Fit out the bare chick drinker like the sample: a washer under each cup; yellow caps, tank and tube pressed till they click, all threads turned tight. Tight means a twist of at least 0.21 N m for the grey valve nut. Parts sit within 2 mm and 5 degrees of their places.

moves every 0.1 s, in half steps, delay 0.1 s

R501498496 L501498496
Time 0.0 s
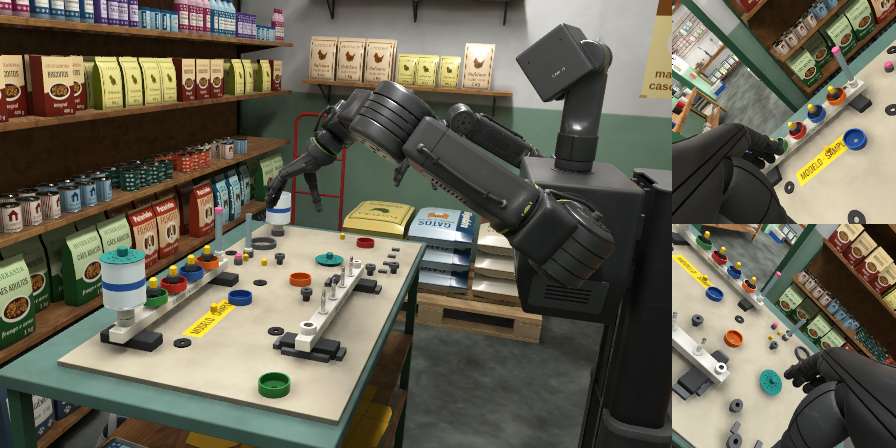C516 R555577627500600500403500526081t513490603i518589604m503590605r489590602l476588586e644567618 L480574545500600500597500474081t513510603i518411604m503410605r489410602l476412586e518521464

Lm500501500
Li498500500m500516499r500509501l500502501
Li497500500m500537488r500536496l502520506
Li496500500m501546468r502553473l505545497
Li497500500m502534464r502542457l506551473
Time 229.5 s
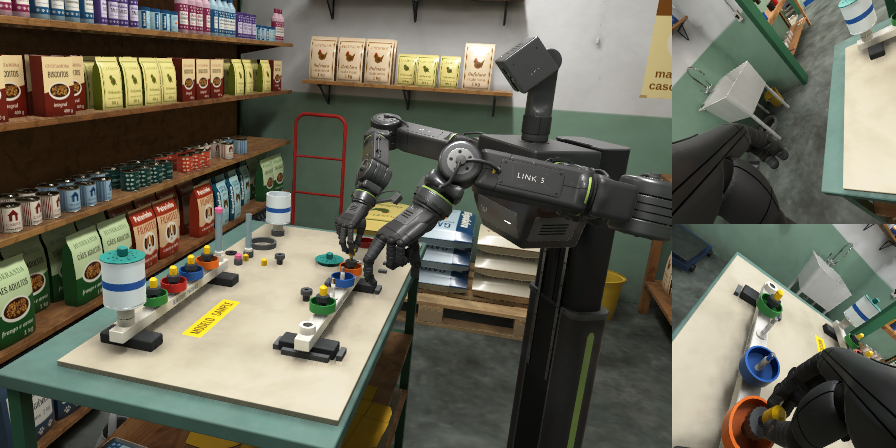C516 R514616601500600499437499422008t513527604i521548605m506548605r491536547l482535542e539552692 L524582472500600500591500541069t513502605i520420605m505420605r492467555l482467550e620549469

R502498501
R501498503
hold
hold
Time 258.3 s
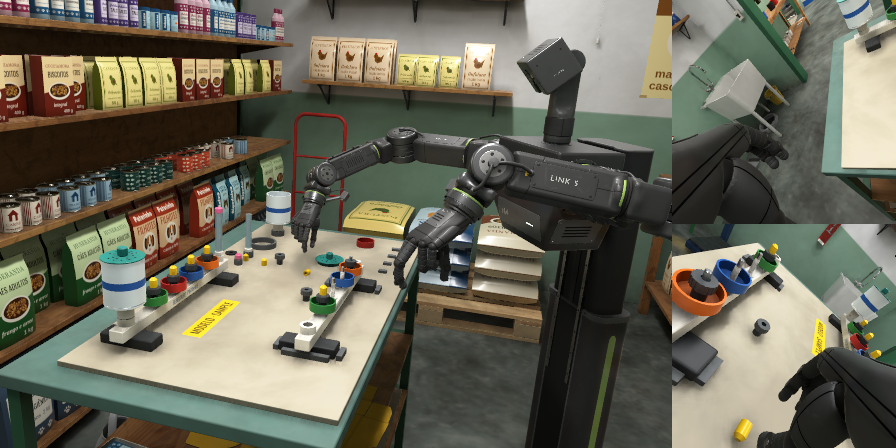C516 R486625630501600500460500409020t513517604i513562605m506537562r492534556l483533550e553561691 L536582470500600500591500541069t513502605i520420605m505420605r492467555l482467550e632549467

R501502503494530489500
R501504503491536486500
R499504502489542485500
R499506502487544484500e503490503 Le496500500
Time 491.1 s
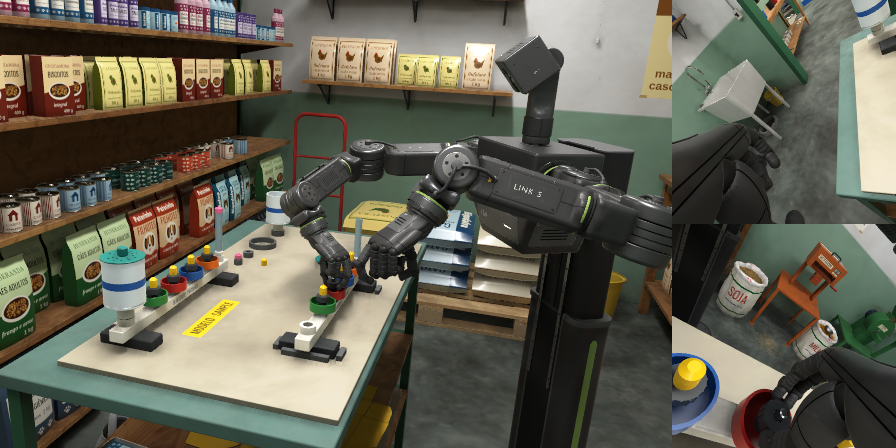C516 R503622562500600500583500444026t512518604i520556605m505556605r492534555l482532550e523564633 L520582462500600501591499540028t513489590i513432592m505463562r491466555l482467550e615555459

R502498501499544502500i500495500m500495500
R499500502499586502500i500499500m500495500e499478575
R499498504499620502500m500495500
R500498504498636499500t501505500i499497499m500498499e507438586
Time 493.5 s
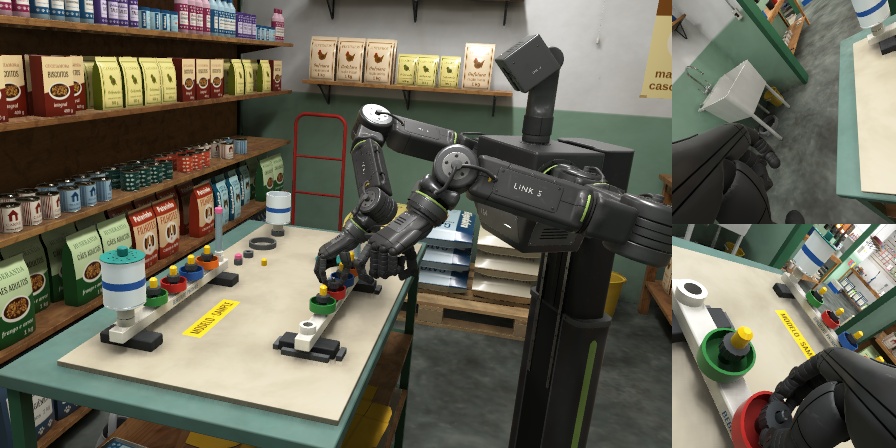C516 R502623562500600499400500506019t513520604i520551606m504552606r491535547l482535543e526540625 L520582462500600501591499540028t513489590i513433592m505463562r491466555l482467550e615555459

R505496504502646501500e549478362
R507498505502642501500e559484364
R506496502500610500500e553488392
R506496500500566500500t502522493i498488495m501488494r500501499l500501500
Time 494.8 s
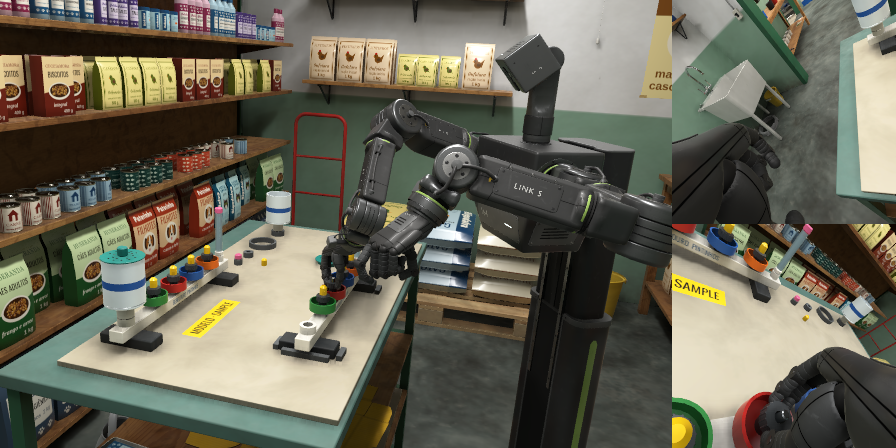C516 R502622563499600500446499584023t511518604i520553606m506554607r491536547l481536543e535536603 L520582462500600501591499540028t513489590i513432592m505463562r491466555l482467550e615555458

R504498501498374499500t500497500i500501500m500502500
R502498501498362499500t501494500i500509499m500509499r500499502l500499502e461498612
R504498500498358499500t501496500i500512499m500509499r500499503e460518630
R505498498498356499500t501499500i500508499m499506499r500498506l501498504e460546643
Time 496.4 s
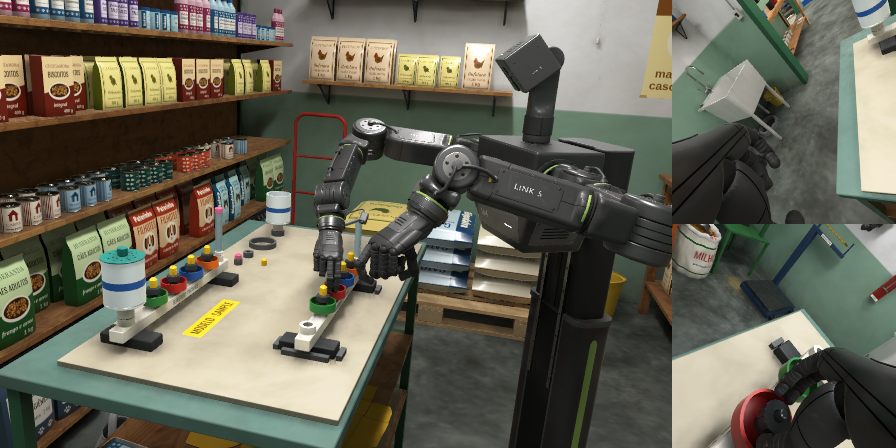C516 R502623562500600502513502401036t513515605i520563605m505564605r491534555l482533550e523558649 L520582462500600501591499540028t513489590i513433592m505463562r491466555l482467550e615555458

R506498502496356499500e495550395
R506496500496374499500e498522388
R506496500496416499500
hold
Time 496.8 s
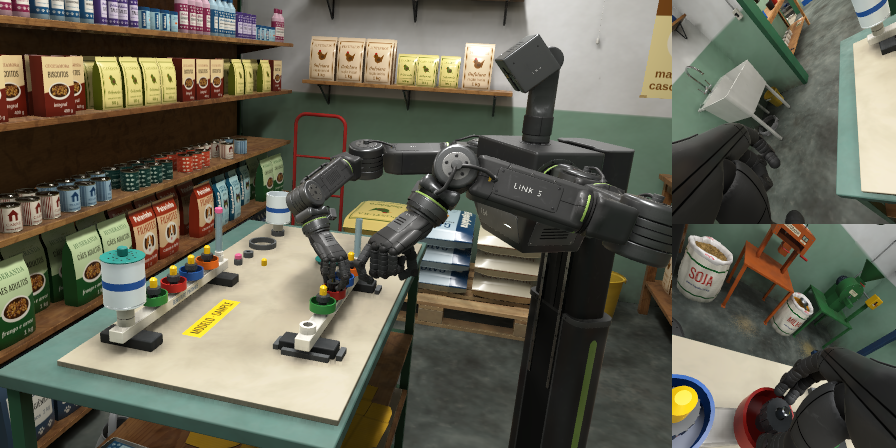C516 R503623562501600500576499435036t513515605i520563605m505564605r491534555l482533550e523565635 L520582462500600501591499540028t513489590i513432592m505463562r491466555l482467550e615555459

hold
hold
hold
hold
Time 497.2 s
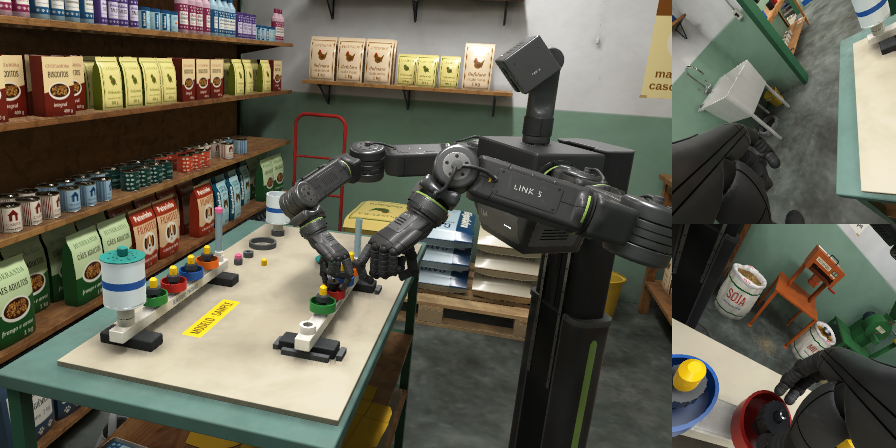C516 R503622562501600499583499444036t513515605i520563605m505564605r491534555l482533550e523565633 L520582462500600501591499540028t513489590i513432592m505463562r491466555l482467550e615555459

hold
R501500503501500503500t500506500i500496500m500495500
R501500503
R501500503501502503500t500505500i500496500m500495500
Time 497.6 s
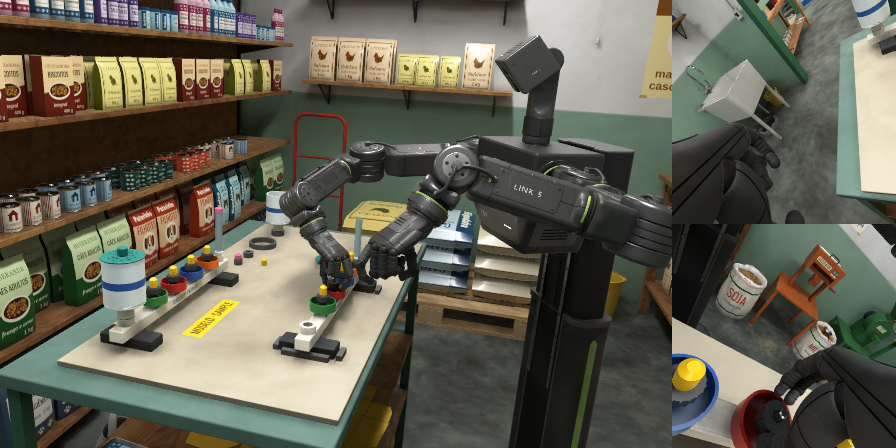C516 R503622562500600500583500444031t513518605i520561605m505561605r491534555l482533550e523564633 L520582462500600501591499540028t513489590i513433592m505463562r491466555l482467550e615555458

Rt500500499i500496500m500495500
Ri500496500m500495500
R502498501500508500500t500499500i500496500m500495500
R502498501500544500500i500496500m500495500e499484536
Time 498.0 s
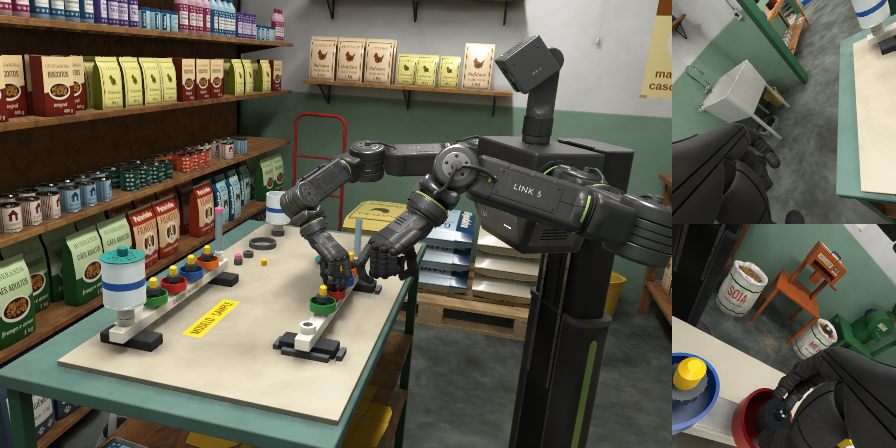C516 R503623562500600500582500443025t513518604i520556605m505555605r491534555l482533550e523564633 L520582462500600501591499540028t513489590i513433592m505463562r491466555l482467550e615555459

R501498503500586500500i500496500m500495500
R500498504499620502500i500496500m500495500
R500498504497634501500t501506499i500499500m500498499e507436586
R501498503497634501500t502515497i499496499m500494497r500500498l500500499
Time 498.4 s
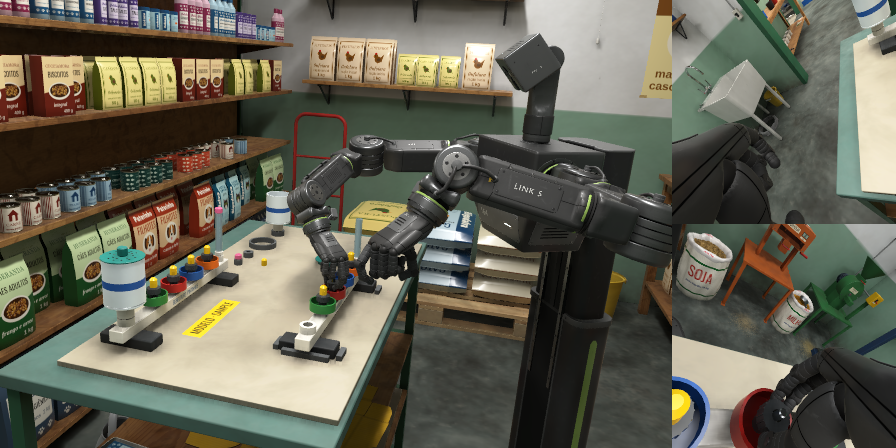C516 R503623562499600502549502413023t512517605i520553606m505552606r491534555l482533550e523558645 L520582462500600501591499540028t513489590i513433592m505463562r491466555l482467550e615554458

R500498500496630500500t502523494i499492497m500490495l501500498
R502496501496608500500t502524493i499490496m500488494r500500497
R504496501496578500500i498489496m499487494l501500498e529364430
R503496503496552499500t503524492i498491497r500500498l500500498
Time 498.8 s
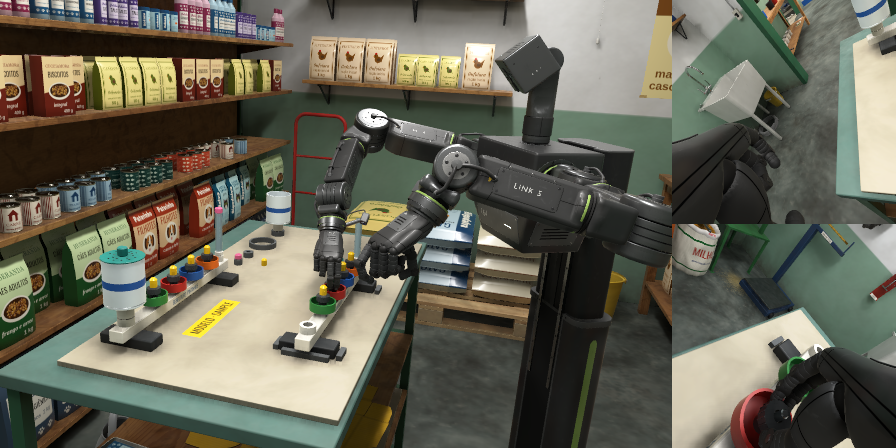C516 R502623562499600502483501401020t512519605i520551605m506552605r492534553l483533548e526537643 L520582462500600501591499540028t513489590i513433592m505463562r491466555l482467550e615555459

R502496505498538499500r500500498l500500498e531418426
R503498503500534500500r500500498l500500498e518460460
R503498503500532500500
R501498503500534500500t503520494i499492497r500500498l500501498
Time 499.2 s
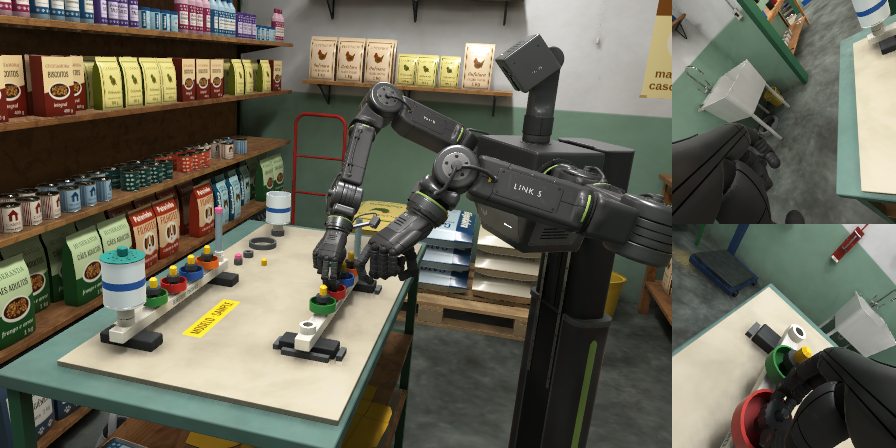C516 R502623562500600501462501408019t512520604i520552605m505552606r492534550l482533546e530528635 L520582462500600501591499540028t513489590i513433592m505463562r491466555l482467550e615555458

R501496503497534501500t504522494i499491497r500501498
R502496501499538502500t504523493i498490497m500486494e481550538
R502498501499566502500r500501499l500501499e477568536
R501498503500600500500r500501499
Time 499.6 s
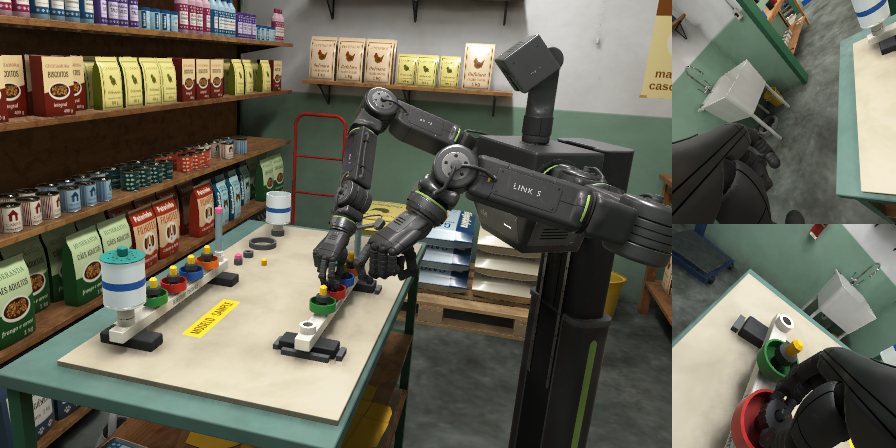C516 R502623562500600501445501417020t512520604i520552605m505552606r492535548l482534544e527535642 L520582462500600501591499540028t513489590i513432592m505463562r491466555l482467550e615555458

R499496504497628501500
R500496504497640501500e491534434
R501496503499644502500e500518401
R503496503499644502500e514490375
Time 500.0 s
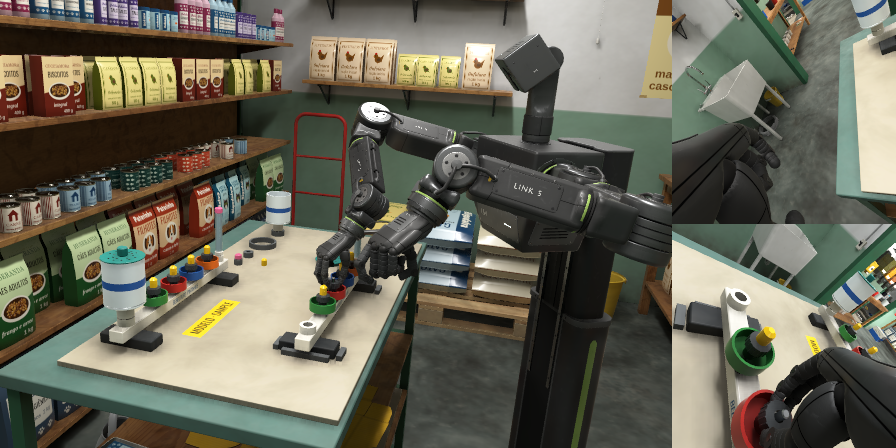C516 R502623562500600500405501469020t512520604i519552605m505552606r492535548l482535543e525542635 L520582462500600501591499540028t513489590i513432592m505463562r491466555l482467550e615555458

R503496503501646503500e531470358
R503496503501646503500e539474361
R503496503502646501500e552476359
R505496504502640501500e558486366
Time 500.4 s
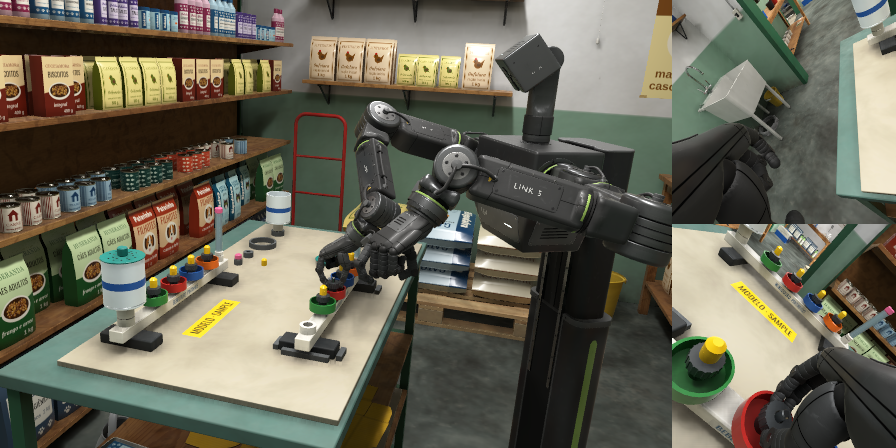C516 R502623563500600500411500546019t512520604i519552605m505552606r492535548l482535543e530538613 L521582462500600501591499540028t513489590i513432592m505463562r491466555l482467550e615555459

R504496501500606500500e552488398
hold
R503496499500526500500
hold
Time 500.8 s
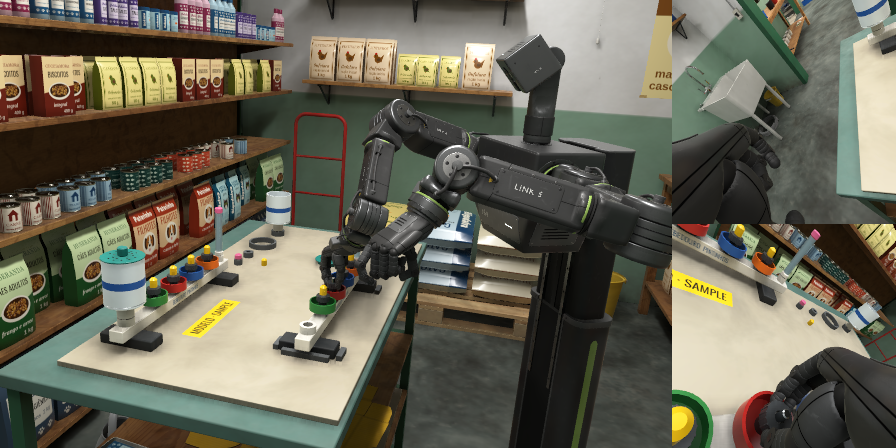C516 R502623563499600500448499585019t511520604i519552605m505552606r492535548l482535543e536536601 L520582462500600501591499540028t513489590i513432592m505463562r491466555l482467550e615555459

hold
Rt506523493m499485493r500501499
R504496501t503513497i500495498m500491496
R506496502499500497500t500501500i500499500m501499500r500499500
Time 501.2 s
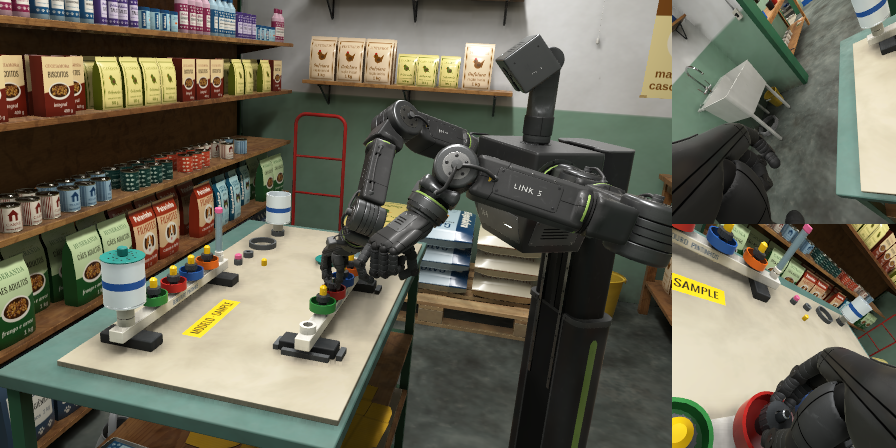C516 R502623563499600501450499586019t511520604i519552605m504552606r492536547l482535543e536536600 L520582462500600501591499540028t513489590i513433592m505463562r491466555l482467550e615555459

R505496504497480497500t500499500i500501500m501501500r500499501e488498519
R505498504500438496500t500499500i499501500m500501500e470500555
R504498501499398497500t500498500i499502500m500501500e455508590
R502498501498372499500t499498500i500502500m500502500
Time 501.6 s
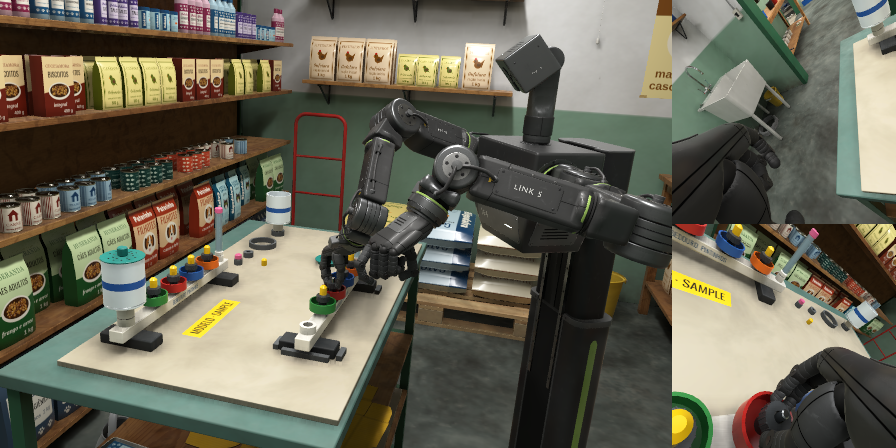C516 R502623563500600501435500576024t512517605i519554606m505554607r492535548l482535543e533536607 L520582462500600501591499540028t513489590i513433592m505463562r491466555l482467550e615555458

R503498499498362499500t500494500i500509500m500510499r500500502l500499502e463498612
R504498500498358499500t501497500i501509500m500509499l500499503e460522630
R505498498498356499500t501499500i501506500m500506499r500499505e462542644
R503498499497356501500t501502500r500500503l501498503
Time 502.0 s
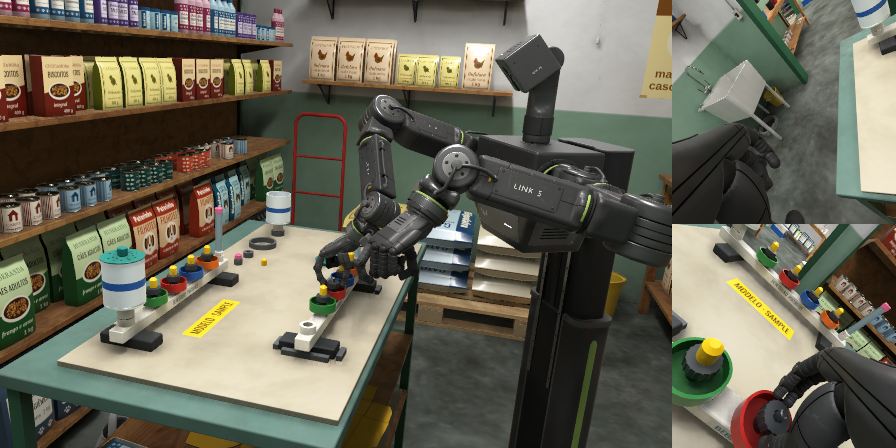C516 R502623563501600501401501511037t512514605i519563606m505563606r492535550l482534545e526538627 L520582462500600501591499540028t513489590i513433592m505463562r491466555l482467550e615555458

R501498503497356501500r500500503
R501498503497356501500l501499502
R503500503497364501500r500500502e500516577
R501498503497380501500m500499500l500500501e501510548
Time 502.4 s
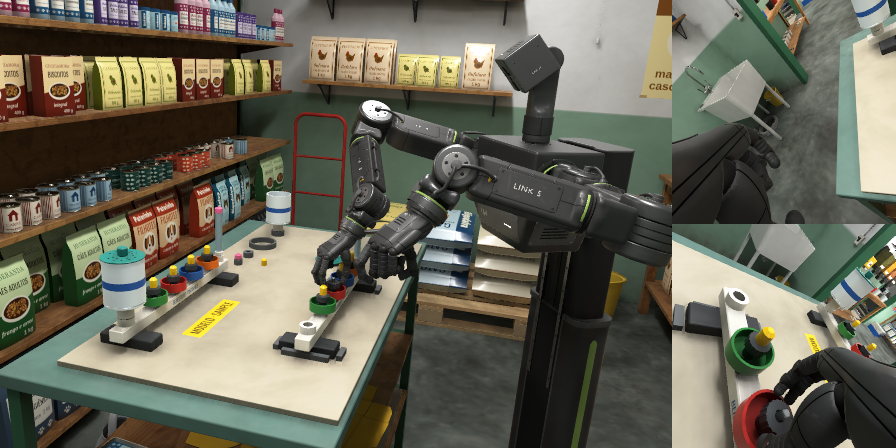C516 R503623562502600501423502436036t512515605i520563606m505564605r492535553l483532548e525540644 L520582462500600501591499540028t513489590i513433592m505463562r491466555l482467550e615555458

R499498502496398500500l500500501
R497496501496408500500r500499501
R496496499496406500500
R500496500497398501500l500501501
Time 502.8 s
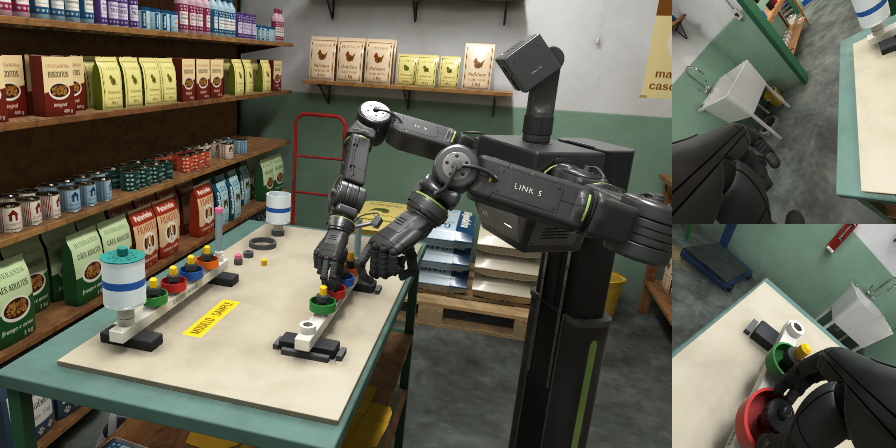C516 R503623562501600501471502404035t512515605i520563606m505563605r492534555l482532549e525545649 L520582462500600501591499540028t513489590i513433592m505463562r491466555l482467550e615555458

R503498503496386499500e489618502
R504498506496372499500
R506498502496362499500e494576427
R507498503496358499500e494544393
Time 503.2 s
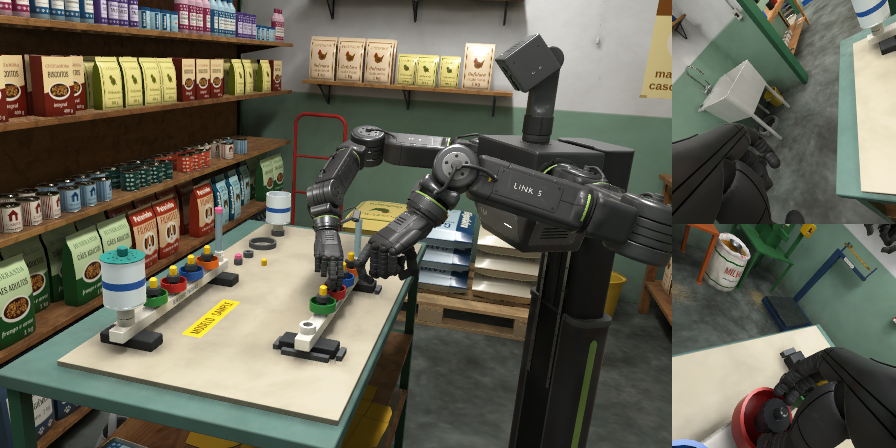C516 R502623563500600502533502406035t512515605i520563606m505563605r492534555l482533550e523562646 L520582462500600501591499540028t513489590i513433592m505463562r491466555l482467550e615555458

R508498501496380499500e499514392
R506498500496422499500
hold
hold
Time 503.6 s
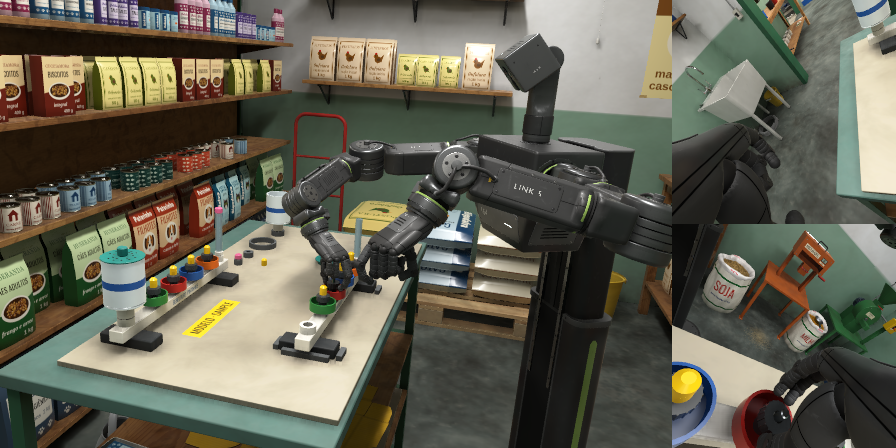C516 R503622562501600499581499442035t512515605i520563606m505563605r492534555l482533550e523564633 L520582462500600501591499540028t513489590i513432592m505463562r491466555l482467550e615554458

hold
hold
R501498503503500503500t500503500i500496500m500497500
Rt500506500i500494500m500495500
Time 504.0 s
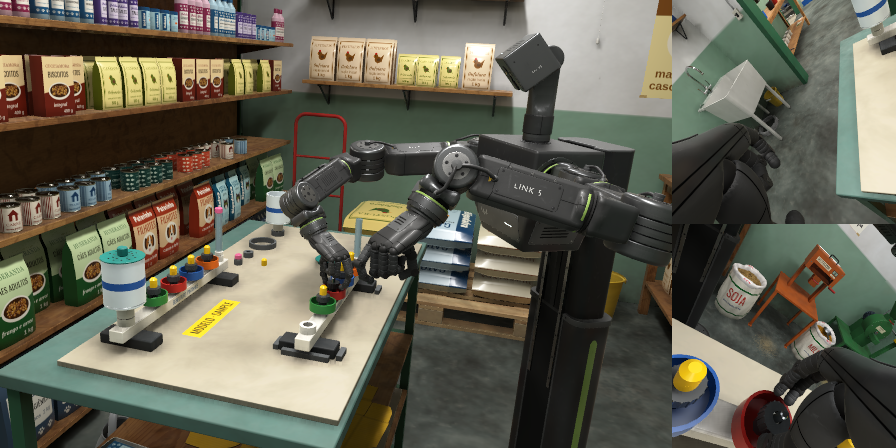C516 R503622562501600499583499444035t512516605i520563606m505563605r492534555l482533550e523564633 L520582462500600501591499540028t513489590i513433592m505463562r491466555l482467550e615554458

Ri500494500m500495500
Rt500502500i500494500m500495500
R503498503499502502500t500500499i500494500m500495500
R503498503500510500500i500493500m500495500
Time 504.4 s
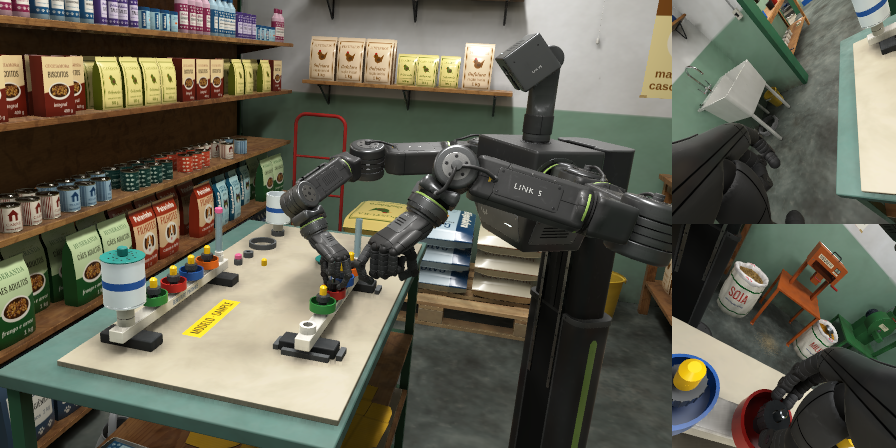C516 R503622562500600501583501444025t512519605i520555606m505556605r492534555l482533550e523563633 L520582462500600501591499540028t513489590i513433592m505463562r491466555l482467550e615554458

R501500503499544502500i500498500m500494500
R499500502500586500500t500501500i500497499m500499499e498478572
R499500504499620502500t501511498i499494498m500497498r500500499l500500499
R500498504497636501500t502519496i498490497m500494497r500500498l500500498
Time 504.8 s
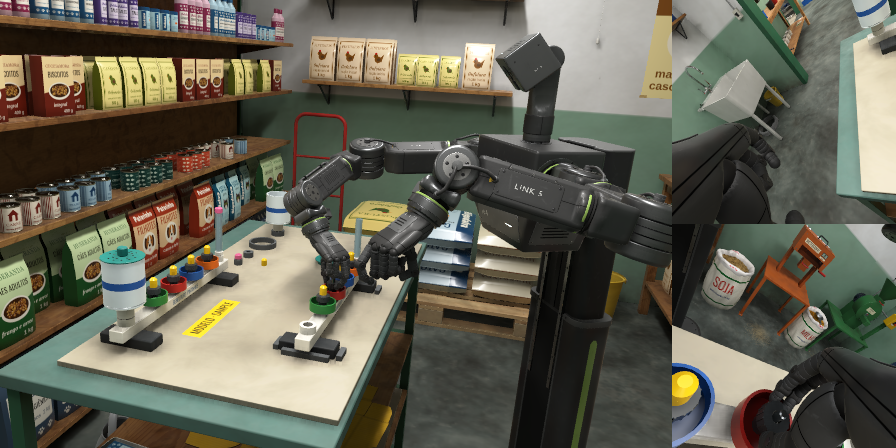C516 R503623562499600501565502424023t512518604i521553606m505553605r492534555l482533550e523560642 L520583462500600501591499540028t513489590i513432592m505463562r491466555l482467550e615555458

R501496503497634501500t504523493i497487495m500490495r500500497e511408554
R502496501496628500500l501500498
R504496500496606500500t505521494r500500498l501500498
R504496501496576500500m499491496r500500498e529364430
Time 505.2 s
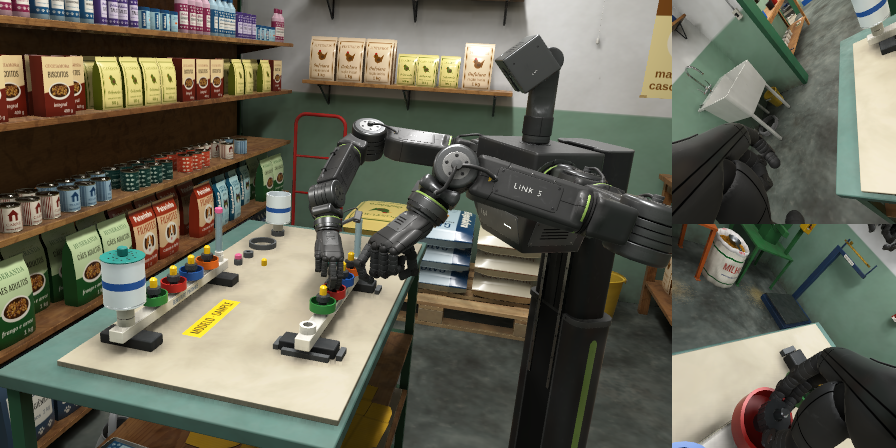C516 R502623562499600503497503400019t511520604i520552605m506552604r492534552l483533548e525543646 L520582462500600501591499540028t513489590i513432592m505463562r491466555l482467550e615555458

R506496502496552500500t505522493r500500498l500500498
R504496506498538499500e532416422
R505496504500534500500t506522493m500492497r500500498l500500498e520454454
R505496504500532500500
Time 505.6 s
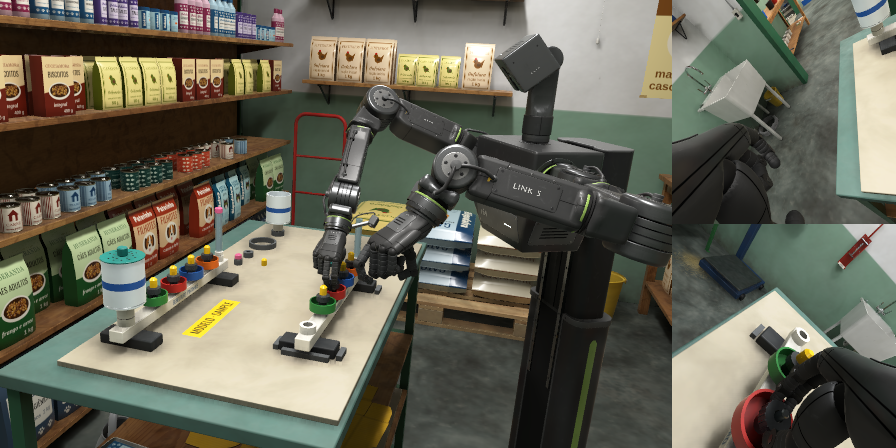C516 R502623562500600501466501406019t510521604i520552605m505552605r492533550l482533546e530527634 L520582462500600501591499540028t513489590i513433592m505463562r491466555l482467550e615555458

R503496503499532502500
R503496503497532501500m500490496r499501499l500501499e480550546
R504496501499532502500
R504498501499550502500e481560533
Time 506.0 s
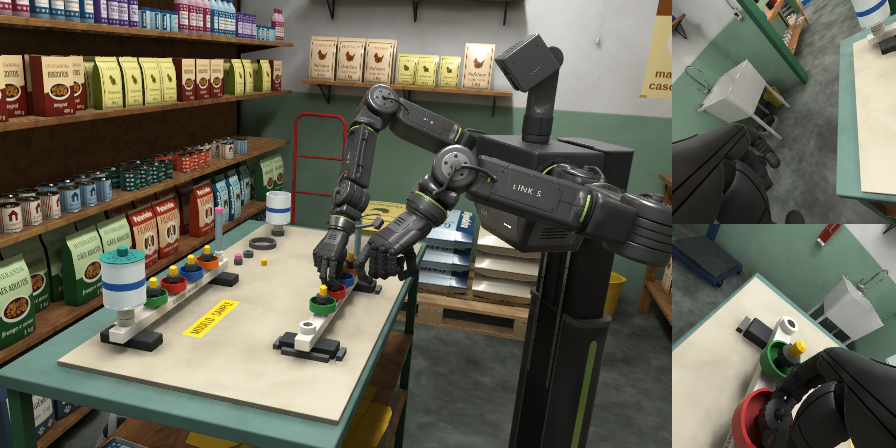C516 R502623562500600501450501413019t511521604i520553606m505553605r492534549l482534544e528533640 L520582462500600501591499540028t513489590i513433592m505463562r491466555l482467550e615555458

R504496501499584502500
R501496503499616502500t507521493i498486495r500501499l500501499e484550481
R501496503497636503500
R502496501499642504500e496522411
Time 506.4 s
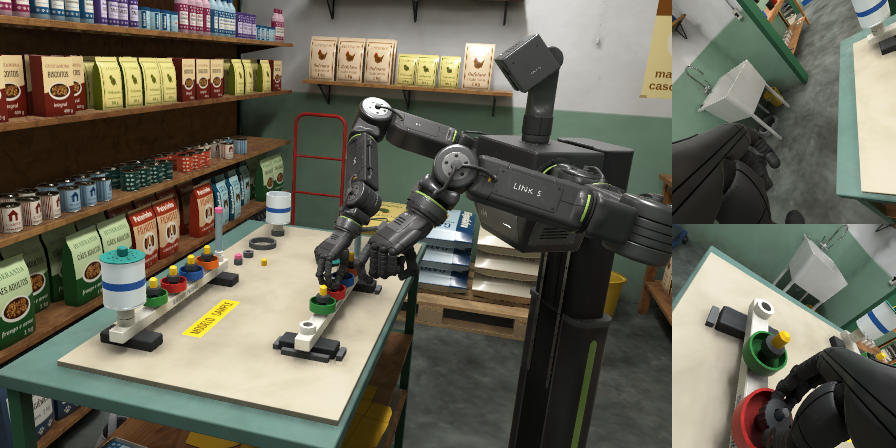C516 R502623563501600502417501444019t512521604i520553606m505553605r492535548l482535543e525541639 L520582462500600501591499540028t513489590i513433592m505463562r491466555l482467550e615555458

R504496501499644504500e505508393
R504496501501644503500e521486367
R504496501501644503500e534478363
R504496501501644503500r500501499e548470358
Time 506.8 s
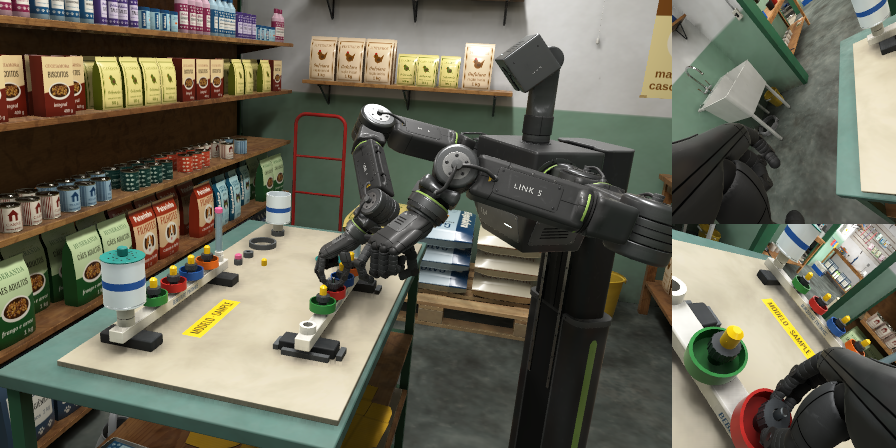C516 R502623563501600500402501520019t513521604i520553606m505552605r492535547l482535543e527540621 L520582462500600501591499540028t513489590i513432592m505463562r491466555l482467550e615555459

R503496503501644503500e561472359
R502494501500622504500e559480379
R502494501500580504500
hold
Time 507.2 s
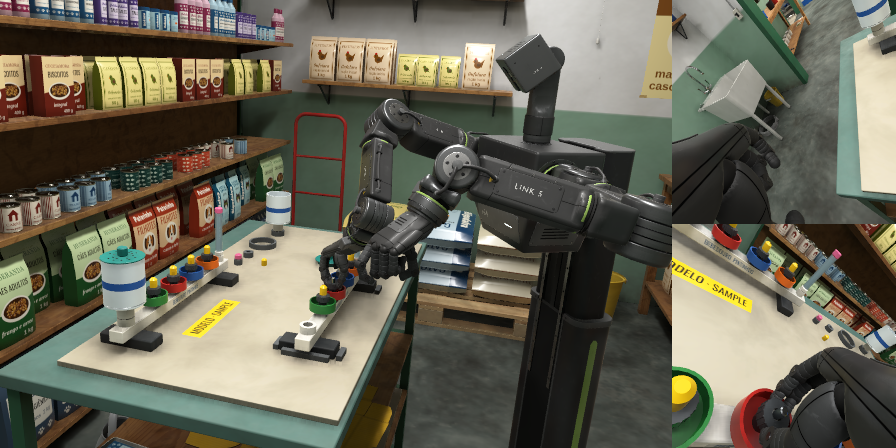C516 R502623563500600501441499581019t513521604i520553606m505552605r492536547l482535543e535536602 L521582462500600501591499540028t513489590i513432592m505463562r491466555l482467550e615555459

R500496500
hold
hold
R500496500498500499500t504516496i499490497m499493497
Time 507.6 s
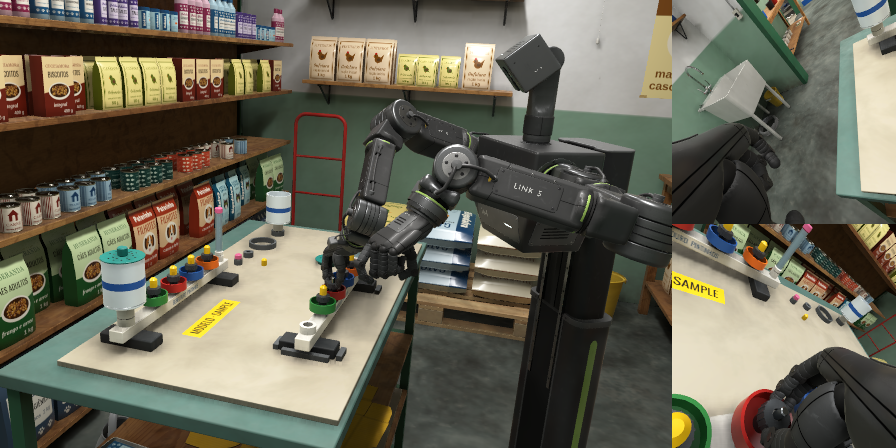C516 R502623563499600501450499586019t512521604i520553606m505552605r492536547l482535543e536536601 L520582462500600501591499540028t513489590i513432592m505463562r491466555l482467550e615555459

R502496501498492499500t501505499i500496499m500497499
R502496501499456497500t500499500i500501500m500501500e481498538
R502496501499412497500t500499500i499501500e462504575
R500496500498378499500t500498500i499501500m500502500e455502600
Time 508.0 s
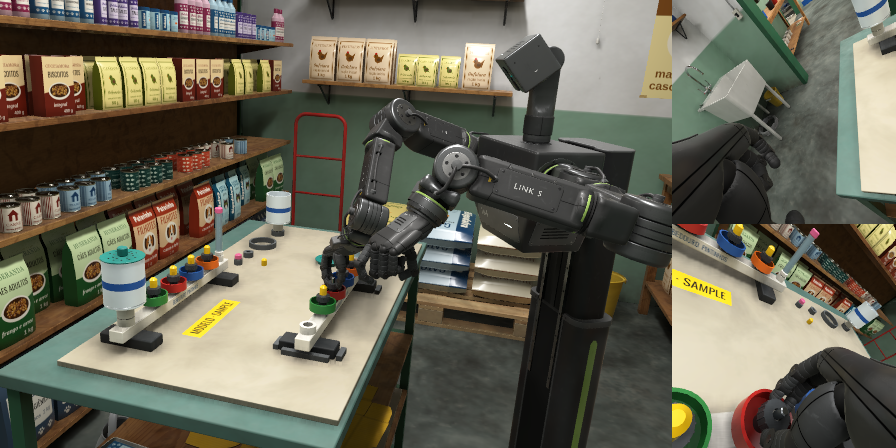C516 R502623563500600501434500575023t512519604i520555606m505554606r492536547l482535543e534536606 L520582462500600501591499540028t513489590i513433592m505463562r491466555l482467550e615555459

R500496500497364501500t500498500i499502500m500502500
R503498499497358501500t500495500i500506500m500507500r500499501l500499501e462512620
R505498498500358500500t500494500i500508499m500508499r500498503l500500502e460540637
R503498499500358500500t501496500r500499505l500499503
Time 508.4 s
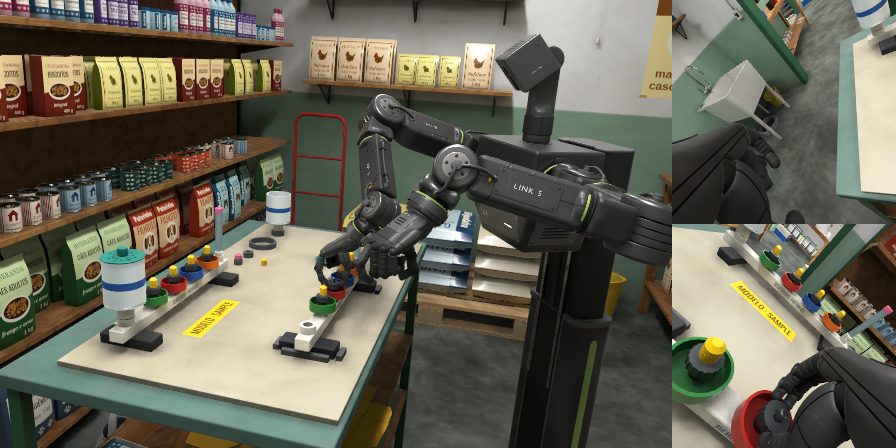C516 R502623562501600500400501508033t512515604i520561606m505561605r492535548l482535544e527537624 L521582462500600501591499540028t513489590i513433592m505463562r491466555l482467550e615555458

R499498502497358501500t501500501m500503500l501498503
R501498503497356501500t500502500i500501500r500500502l501499504
R505500504497358501500t500502500r500500502l500499503e502502578
R506498502497374501500l500500503
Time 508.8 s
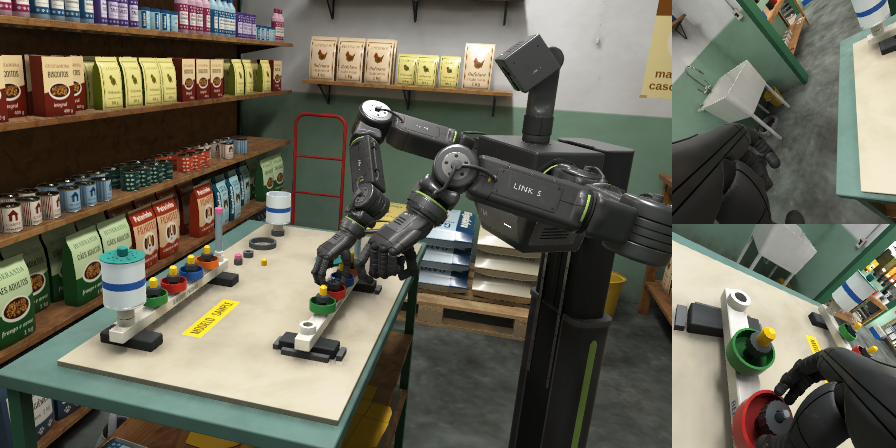C516 R503623562501600501424502435036t513515604i520564605m505564605r492534552l482533548e525540642 L520582462500600501591499540028t513489590i513433592m505463562r491466555l482467550e615555458

R501498503497394501500i500499500r500500502e507482516
R498496499497412501500r500500502e498514521
R496496499497414501500e487584544
R498496499497404501500r500500501e484636554
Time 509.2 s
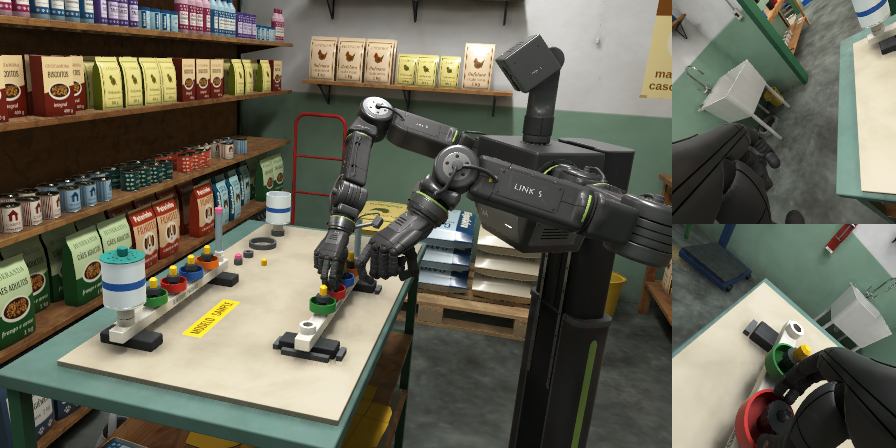C516 R503622562500600501470501405036t513515604i520563605m505564605r492534555l482533550e525541647 L521582462500600501591499540028t513489590i513432592m505463562r491466555l482467550e615555458

R500498506496398499500
R503498508494420498500
hold
hold
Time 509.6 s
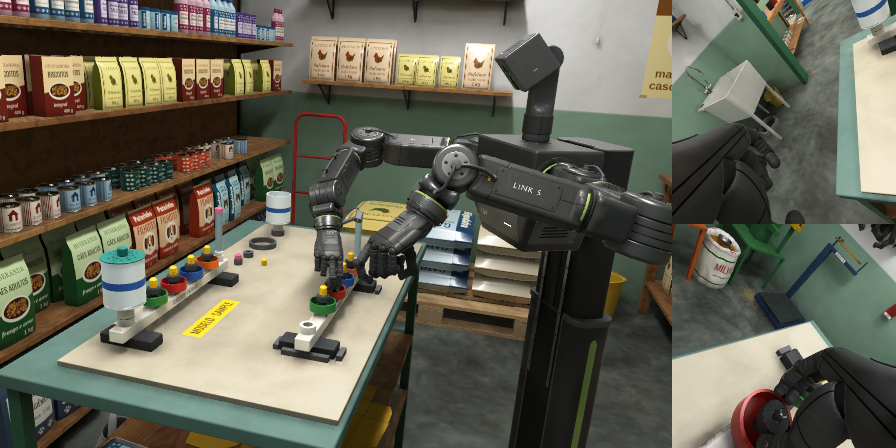C516 R503622562501600500515500401036t513515604i520563605m505564605r492534555l482533550e524559651 L520582462500600501591499540028t513489590i513433592m505463562r491466555l482467550e615554458

R504498501499494502500
hold
hold
hold
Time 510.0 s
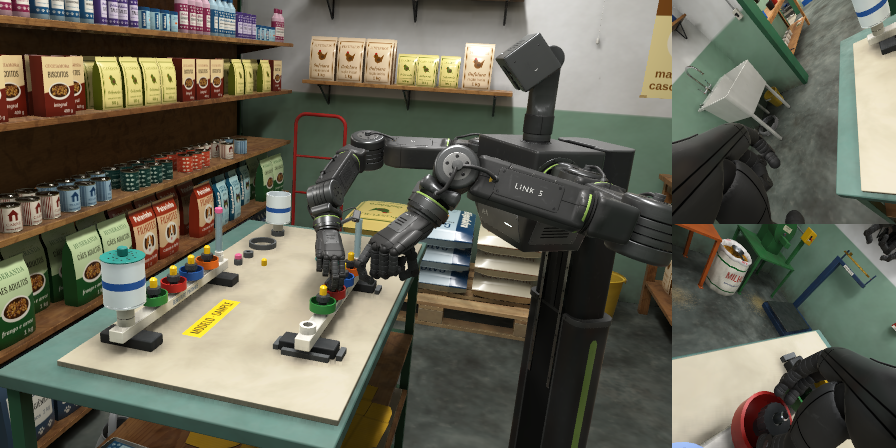C516 R503622562500600499518499402036t513515604i520563605m505564605r492534555l482533550e524560651 L520582462500600501591499540028t513489590i513433592m505463562r491466555l482467550e615554458

hold
Rt500503500i500497500m500497500
R501500503502502501500t500505500i500495500m500495500
Ri500495500m500495500
Rt500504500i500495500m500495500
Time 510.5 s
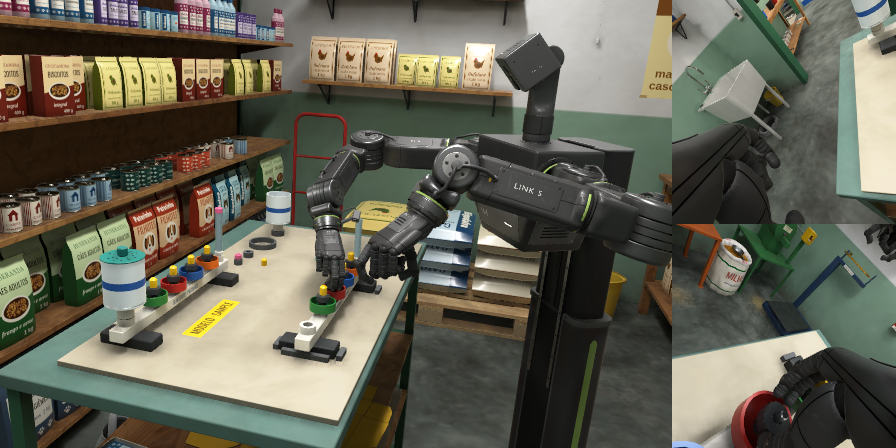C516 R503622562500600500517500402029t513518604i520559605m505560605r492534555l482533550e524560651 L520582462500600501591499540028t513489590i513432592m505463562r491466555l482467550e615554458

Rt500499500i500495500m500495500
R502498501500508500500i500495500m500495500
R502498501500536500500i500495500m500495500
R499500502500570500500t500502500i500499500m500499500e503434497
